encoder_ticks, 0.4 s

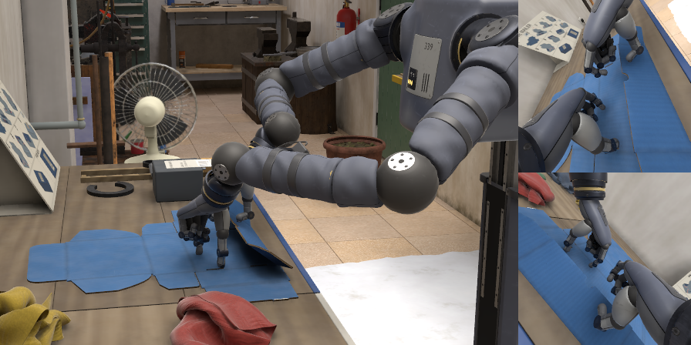R joints 60 37 -90 116 13 -67 76, 498 -46 861, 19 6 -98, 93 30 20, 29, tips 15 17 106, 16 79 108, 6 44 74, -10 40 66, -22 39 60. L joints 53 30 -66 85 74 -56 -26, 550 56 837, 1 0 -100, -35 94 0, 42, tips 15 -6 124, 15 -84 125, 6 -43 72, -9 -41 64, -21 -40 58. Torso joints 708. Base. Camera 818 1547 1372, -23 -94 -24, -97 24 0
2725,2464,1021,3372,2198,1291,2908,29,15,17,106,16,79,108,6,44,74,-10,40,66,-22,39,60,2649,2395,1301,3018,2888,1410,1747,42,15,-6,124,15,-84,125,6,-43,72,-9,-41,64,-21,-40,58,708,0,0,2048

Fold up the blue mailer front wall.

2660,2515,990,3534,1987,1206,2986,32,15,14,108,16,79,109,6,44,75,-10,40,67,-21,39,60,2639,2388,1293,2994,2890,1414,1729,49,15,-3,124,15,-90,125,6,-44,72,-10,-41,64,-21,-40,58,708,0,0,2048
